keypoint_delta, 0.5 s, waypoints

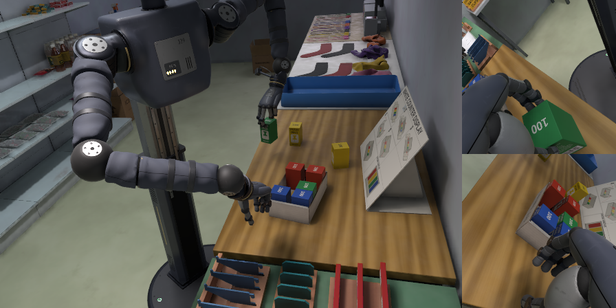R -14 694 867, 8 100 1, 45 -5 89, 39, tips 15 19 124, 21 74 125, 4 74 125, -12 74 122, -21 38 54. L 70 667 1408, 0 100 0, 60 0 80, 51, tips 15 -13 125, 24 -79 125, 6 -79 125, -10 -40 60, -21 -40 54. Base. Camera 825, -6 49 87, 99 12 0

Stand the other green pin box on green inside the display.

R500500500500501499500501499t500499500i500500500m499500500r500500500l500500500 L514464357511501462488500538t501489499i499506500m500505499r500499497l500499498
